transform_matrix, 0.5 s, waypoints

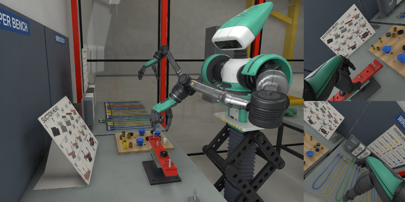R 377 -480 305, 0 -1 -100, 100 0 0, 96, tips 15 -12 123, 21 106 124, 4 106 125, -13 107 122, -28 104 102. L 449 111 156, 1 0 -100, -99 17 -1, 24, tips 15 -19 124, 16 -74 125, 6 -43 74, -10 -41 67, -22 -39 60. Base. Camera 687 1006 463, -21 -96 -20, -98 22 1
right matrix: -0.004 1.000 0.005 0.377 1.000 0.004 -0.006 -0.480 -0.006 0.005 -1.000 0.305; gripper: 0.096; thumb: 0.015 -0.012 0.123; index: 0.021 0.106 0.124; middle: 0.004 0.106 0.125; ring: -0.013 0.107 0.122; little: -0.028 0.104 0.102
left matrix: -0.170 -0.985 0.006 0.449 -0.985 0.170 -0.002 0.111 0.001 -0.006 -1.000 0.156; gripper: 0.024; thumb: 0.015 -0.019 0.124; index: 0.016 -0.074 0.125; middle: 0.006 -0.043 0.074; ring: -0.010 -0.041 0.067; little: -0.022 -0.039 0.060
base: 0.000 0.000 0.000

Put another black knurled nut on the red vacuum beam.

right matrix: -0.004 1.000 0.005 0.376 1.000 0.004 -0.005 -0.480 -0.005 0.005 -1.000 0.305
left matrix: -0.439 -0.898 0.005 0.423 -0.898 0.439 0.000 -0.076 -0.002 -0.004 -1.000 0.129; thumb: 0.015 -0.019 0.125; index: 0.015 -0.074 0.125; ring: -0.010 -0.041 0.066
